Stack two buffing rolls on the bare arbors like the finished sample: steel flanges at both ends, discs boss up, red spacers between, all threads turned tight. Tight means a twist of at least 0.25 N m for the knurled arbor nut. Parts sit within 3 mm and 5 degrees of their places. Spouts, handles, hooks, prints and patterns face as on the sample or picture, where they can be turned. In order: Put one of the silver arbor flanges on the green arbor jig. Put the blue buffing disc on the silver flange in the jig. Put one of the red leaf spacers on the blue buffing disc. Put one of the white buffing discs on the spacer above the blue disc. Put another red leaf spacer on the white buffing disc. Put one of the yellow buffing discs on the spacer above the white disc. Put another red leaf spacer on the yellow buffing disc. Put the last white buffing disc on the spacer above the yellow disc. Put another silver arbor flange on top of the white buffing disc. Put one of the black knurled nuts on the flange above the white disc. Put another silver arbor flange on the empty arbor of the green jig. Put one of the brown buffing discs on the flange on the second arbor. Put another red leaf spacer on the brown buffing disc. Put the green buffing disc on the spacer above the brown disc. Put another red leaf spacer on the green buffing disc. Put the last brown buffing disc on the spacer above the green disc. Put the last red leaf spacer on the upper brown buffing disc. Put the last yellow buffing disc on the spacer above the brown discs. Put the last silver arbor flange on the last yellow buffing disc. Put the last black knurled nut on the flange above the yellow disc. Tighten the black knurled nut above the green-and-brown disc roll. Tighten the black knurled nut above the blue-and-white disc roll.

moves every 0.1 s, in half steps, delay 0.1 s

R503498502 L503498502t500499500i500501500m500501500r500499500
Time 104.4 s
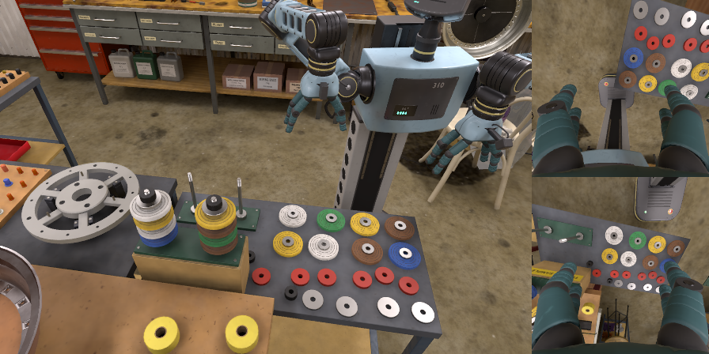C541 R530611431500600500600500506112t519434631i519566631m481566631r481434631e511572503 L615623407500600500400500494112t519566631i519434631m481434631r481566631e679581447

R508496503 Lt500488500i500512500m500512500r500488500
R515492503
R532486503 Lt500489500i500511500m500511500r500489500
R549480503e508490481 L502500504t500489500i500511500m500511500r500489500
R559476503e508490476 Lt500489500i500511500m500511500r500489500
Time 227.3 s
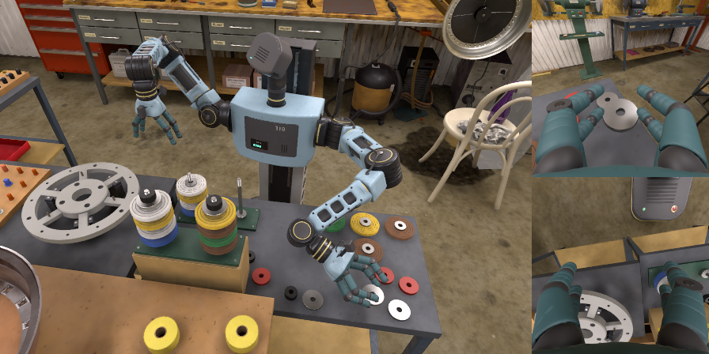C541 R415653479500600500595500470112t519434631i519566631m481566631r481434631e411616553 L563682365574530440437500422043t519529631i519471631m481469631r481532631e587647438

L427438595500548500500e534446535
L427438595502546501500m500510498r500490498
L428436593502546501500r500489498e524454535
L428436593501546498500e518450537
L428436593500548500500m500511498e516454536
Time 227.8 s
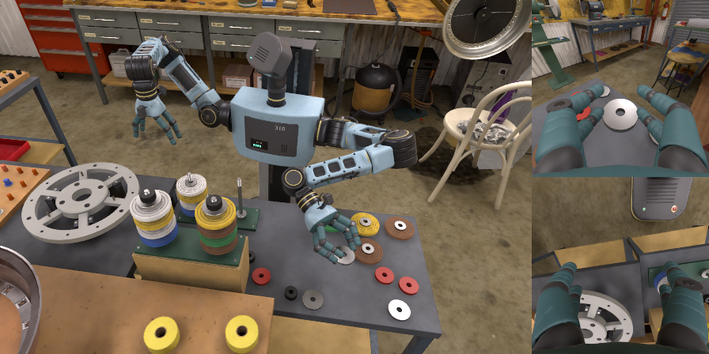C541 R415653479500600500595500470112t519434631i519566631m481566631r481434631e411616553 L548670383551531420416500446043t519529631i519471631m481469631r481531631e593638444

L427438595500548500500r500488498e514462532
L423438593500548500500
L417442591501548498500m500512497
L408448587501546498500r500487498
L399454582500546500500
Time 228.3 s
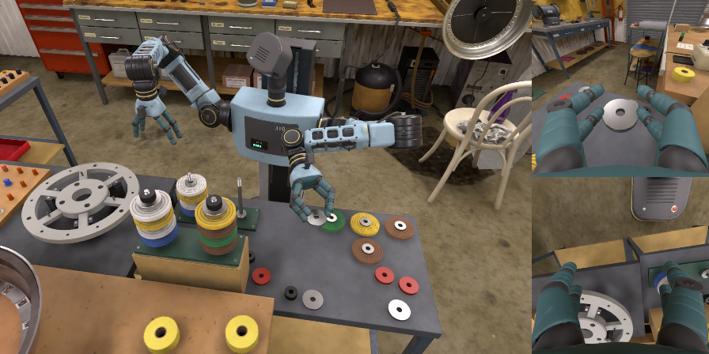C541 R415653479500600500595500470112t519434631i519566631m481566631r481434631e411616553 L531657402520530407402500479043t519529631i519471631m481469631r481531631e596630450

L389462575502542501500m500513497r500487497e452462505
L380468567502540501500r500486497e437462502
L374478559502536501500e421464497
L371486553500534500500e413470494
L369492549500532500500r500485497
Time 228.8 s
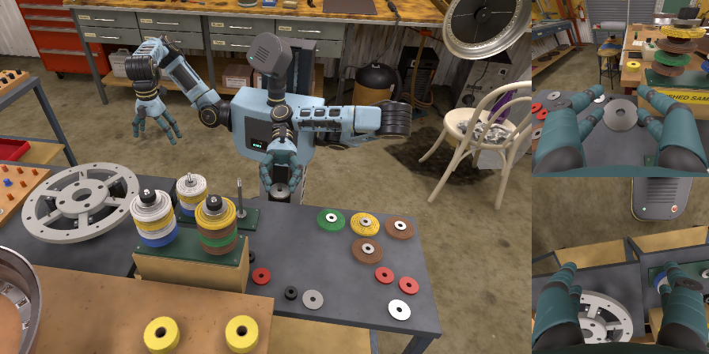C541 R415653479500600500595500470112t519434631i519566631m481566631r481434631e411616553 L505649419489531406401500512043t519529631i519471631m481469631r481531631e582621451

L367492547500530500500m500514498
L367492547500530500500
L367494547502530501500r500484497
L366494546500532503500m500515497
L367494547500532503500r500484496
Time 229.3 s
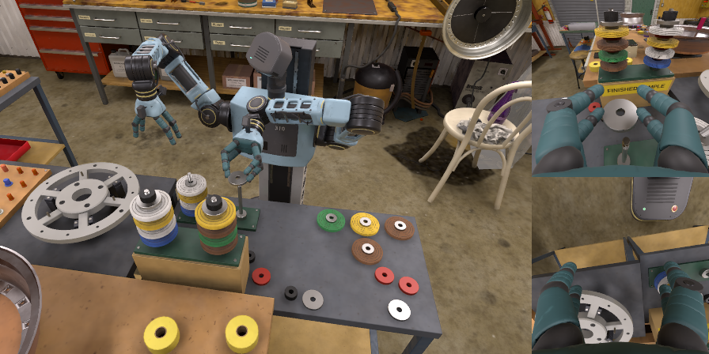C541 R414653479500600500595500470112t519434631i519566631m481566631r481434631e411616553 L476647429469531410405501532043t519529631i519471631m481469631r481531631e561618451

L371494545499530502500m500516497r500484496
L380496544500528500500e421506517
L398508535500524500500r500483496e432508515
L420518529500520503500m500517496
L453526518500514503500
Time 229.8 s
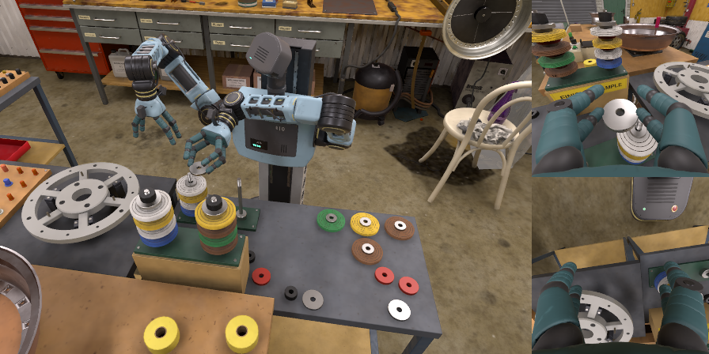C541 R414653479500600500595500470112t519434631i519566631m481566631r481434631e411616553 L450648438453531418413501550043t519529631i519471631m481469631r481531631e545620454

L476526510
L492518504m500518496
Lr500482496
hold
Lm500519496
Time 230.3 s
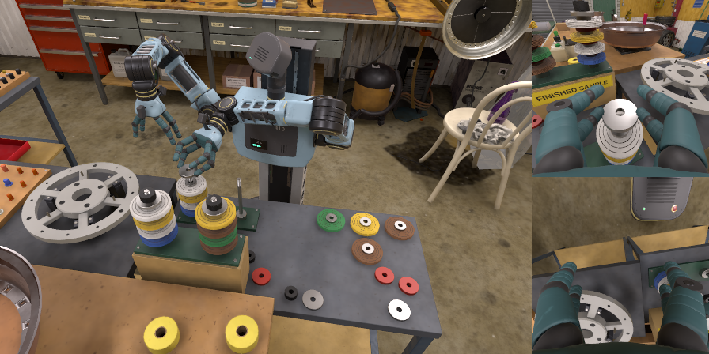C541 R414653479500600500595500470112t519434631i519566631m481566631r481434631e411616553 L445652440448531420416500554043t519529631i519471631m481469631r481531631e543621454

hold
hold
Lm500519495r500481495
Lm500520495
L504498501
hold
Lr500480495
Lm500521495
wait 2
L503504502m500522494r500479495
L503508502
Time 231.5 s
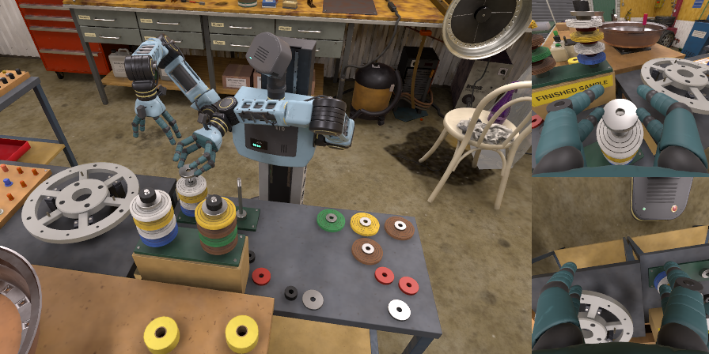C541 R414653479500600500595500470112t519434631i519566631m481566631r481434631e411616553 L446652439448531420416500554043t519529631i519471631m481469631r481531631e543621454

L503512502
L503514502
L503520502m500522494r500478494
L503526502m500523494
L502530501
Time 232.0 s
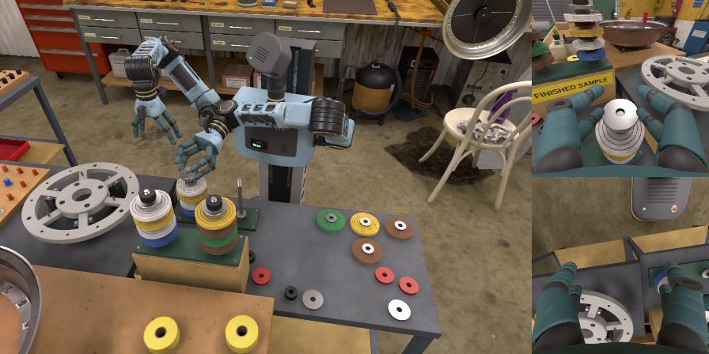C541 R414653479500600500595500470112t519434631i519566631m481566631r481434631e411616553 L446655440448531420416500554043t519529631i519471631m481469631r481531631e543622453

L502532501
L502526501
L503520502t500506500i500494500m500518495r500483495
L503510502t500511500i500489500m500511497r500489497
Lm500509498r500491498
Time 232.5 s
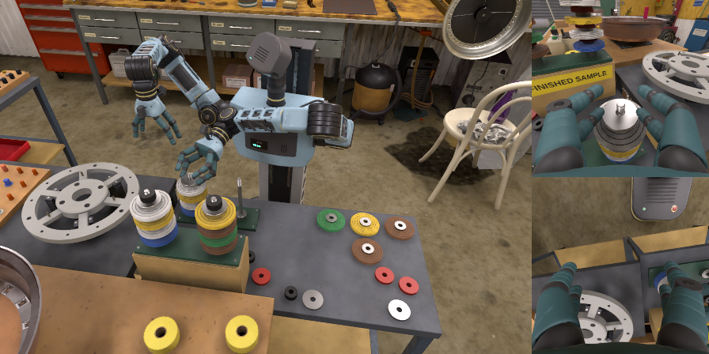C541 R414653479500600500595500470112t519434631i519566631m481566631r481434631e411616553 L446661440448531420416500554047t519532631i519469631m481469631r481531631e541624453

L502502501m500508498r500493498
Lm500506498r500494498
Lm500504499r500496499
Lm500502499r500497499
Lm500501500r500499500
L503498502m500499500r500501500
L506488505m500498500r500501500
L510474510t500494500i500506500m500503500r500497500
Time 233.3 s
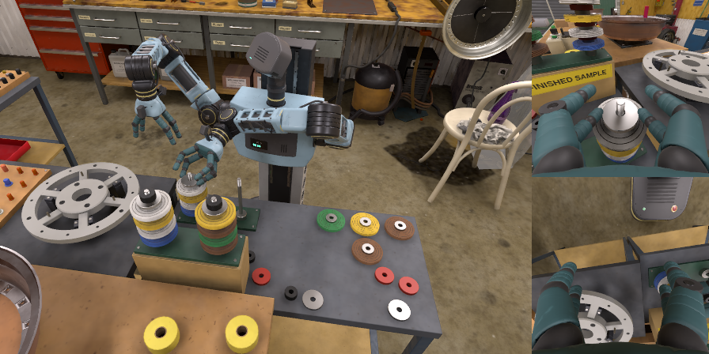C541 R414653479500600500595500470112t519434631i519566631m481566631r481434631e411616553 L446661440448531420416500554064t519540631i519460631m481468630r481533630e541624452

L519452518504500498500t500497500i500505500m500506500r500494500
L529434521507500493500t500486498i500522497m500522496r500478496
L543432506517498490500t500474493i500540487m500539485r500461485
L553440484526496484500t500495500i500503500m500496501r500503501
L563458457533494482500
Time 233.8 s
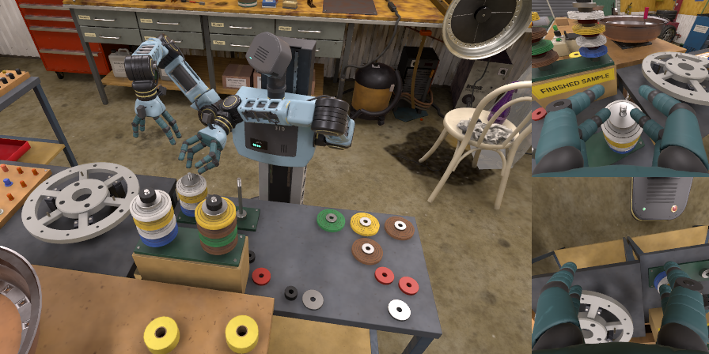C541 R414653479500600500595500470112t519434631i519566631m481566631r481434631e411616553 L451651442450538422416500554019t519521628i519486627m481492625r481508625e548620452

L570474437535494479500
L580490422530494482500
L588500413523492485500
L593510412513492492500
L595522413505490496500
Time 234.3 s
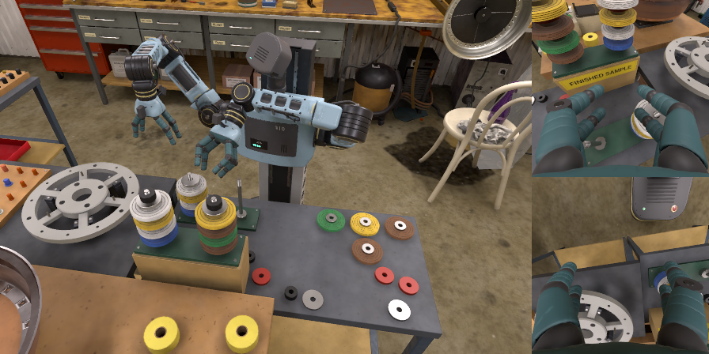C541 R414653479500600500595500470112t519434631i519566631m481566631r481434631e411616553 L465647429459559430414500551043t519530631i519471631m481470631r481529631e561623447

L592538416501492498500
L590552419500492500500e585540485
L584566425500492500500
L579578431500492500500
L572590438
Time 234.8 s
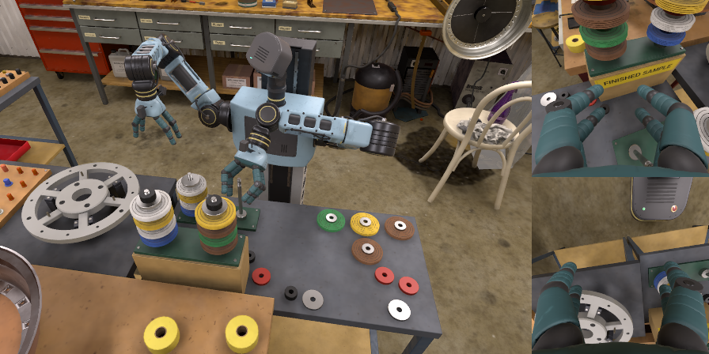C541 R415653479500600500595500470112t519434631i519566631m481566631r481434631e411616553 L486657410464561430411499545044t519530631i519470631m481470631r481530631e583634442

L565596441500494500500
L557598445501494498500
L545594451504494498500
L517586463505496496500
L486574475505496496500e476520482
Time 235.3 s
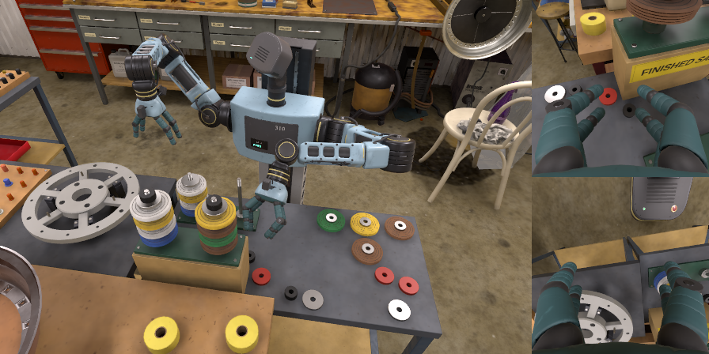C541 R415653479500600500595500470112t519434631i519566631m481566631r481434631e411616553 L497676398467562429409500542044t519530631i519470631m481470631r481530631e592643441

L458558490e449508478
L446540500
L454522506
L468512507
L484504506
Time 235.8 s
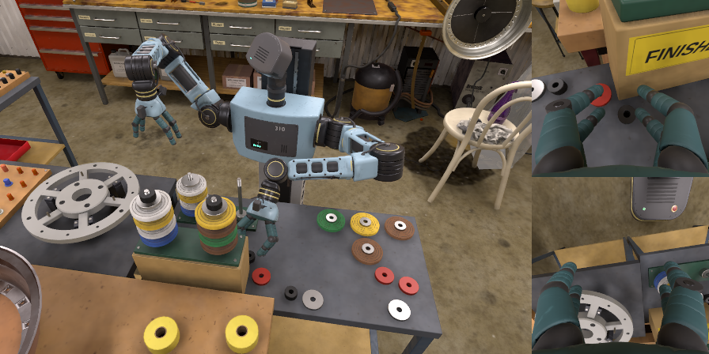C541 R414653479500600500595500470112t519434631i519566631m481566631r481434631e411616553 L491688395470564430408500540044t519530631i519470631m481470631r481530631e583646437

hold
hold
hold
L502508501
L502520501
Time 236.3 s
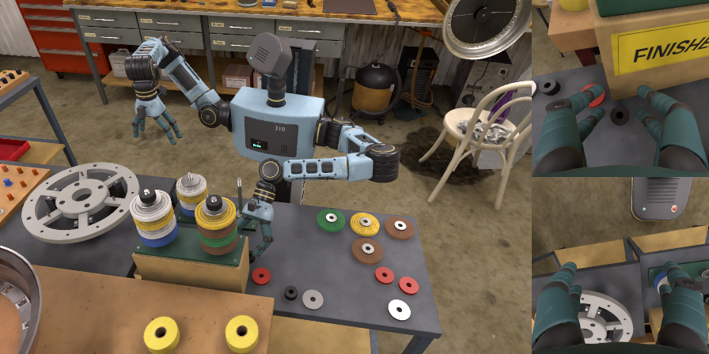C541 R415653479500600500595500470112t519434631i519566631m481566631r481434631e411616553 L488689395469564430408500540044t519530631i519470631m481470631r481530631e581647436

L502534501
L502540501
L502536501
L502526501t500495500i500506500m500506500r500495500
L500514503i500510500m500510500
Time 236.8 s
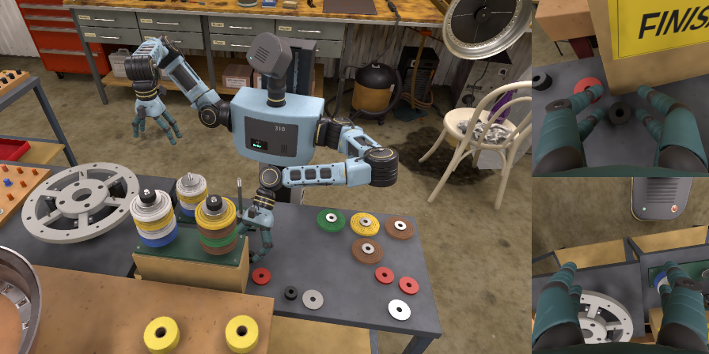C541 R415653479500600500595500470112t519434631i519566631m481566631r481434631e411616553 L488696395469564430408500540044t519530631i519470631m481470631r481530631e581649435

L500508503t500495500i500505500m500505500r500495500
Lt500495500i500505500m500505500r500495500
Lt500495500i500503500m500504500r500495500
Lr500495500
Lt500493497i500512496m500513496r500487496
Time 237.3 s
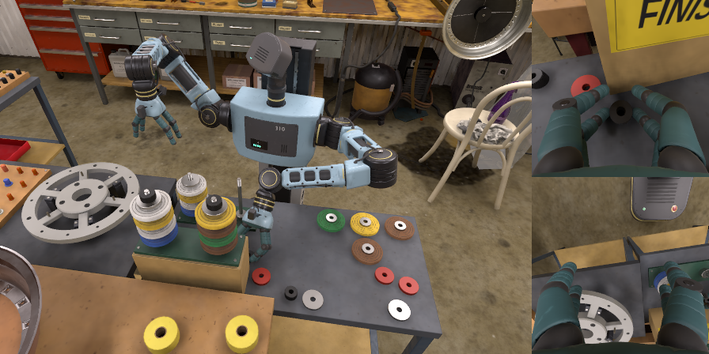C541 R415653479500600500595500470112t519434631i519566631m481566631r481434631e411616553 L488697396469564430408500540027t519522631i519478631m481478631r481524631e580650435

Lt500485494i500524490m500525490r500475490
Lt500483492i500528486m500530486r500469486
L502496501t500490496i500521490m500525489r500474489
L498484503t500511505i500494502m500499500r500497500
L494460505i500491503m500498501
